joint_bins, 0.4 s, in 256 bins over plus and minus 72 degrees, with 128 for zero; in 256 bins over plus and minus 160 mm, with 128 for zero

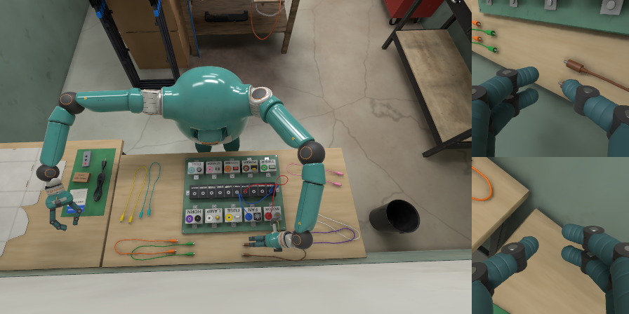R joints -22 97 25 84 136 -28 13, 526 -601 968, 80 15 -58, 47 -77 44, 21, tips 0 -20 146, 12 19 147, -12 18 146. L joints 118 57 -124 60 -8 63 87, 621 189 934, 0 -64 -77, -5 77 -64, 22, tips 0 20 145, 12 -19 147, -12 -19 147. Torso joints 434. Base. Camera 644 110 1951, -38 1 -93, 3 100 -1

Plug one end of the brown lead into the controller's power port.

128 128 128 128 128 128 128 43 128 128 128 128 128 128 128 128 128 120 124 126 120 146 128 169 44 128 128 128 128 128 128 128 128 128 128 128 128 128
